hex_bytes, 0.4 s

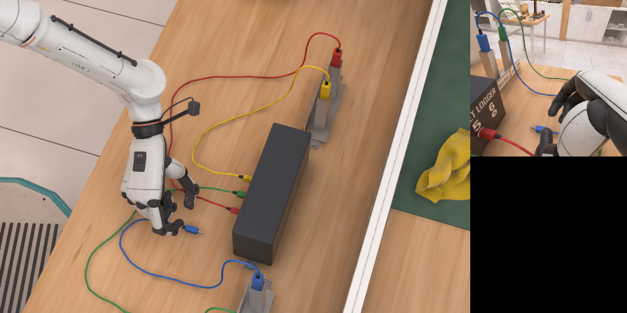R -133 1461 704, 46 85 -24, -41 -4 -91, 13, tips 24 42 154, 25 91 157, 9 61 105, -14 57 94, -30 55 84. Base. Camera 2305, -2 86 50, 100 2 0

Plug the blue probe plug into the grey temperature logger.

7758228CF87F7D8841E85800800800800800800800800800800800800800800800800800800
